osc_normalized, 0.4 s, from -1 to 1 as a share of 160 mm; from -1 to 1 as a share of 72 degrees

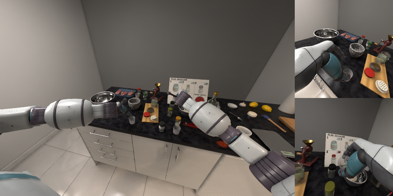R 922 57 1103, 50 27 -82, 85 -33 41, 45, tips 21 25 153, 30 90 154, 5 91 155. L 655 413 1055, 54 -30 -79, -49 -87 -1, 62, tips 22 -17 154, 30 -99 155, 6 -100 155. Base. Camera 136 33 1555, 80 31 -51, 37 -93 0

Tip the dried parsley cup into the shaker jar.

[0.316, 0.597, -0.087, -0.133, -0.044, 0.059, 0.29, 0.000, 0.000, 0.000, 0.000, 0.000, 0.000, -0.001, 0.006, 0.001, 0.000, 0.000, 0.000, 0.000, 0.000, 0.000, -0.05, 0.000, 0.000, 0.000, 0.000, 0.000, 0.000, 0.000, 0.000, 0.000, 0.000, 0.000, 0.000]
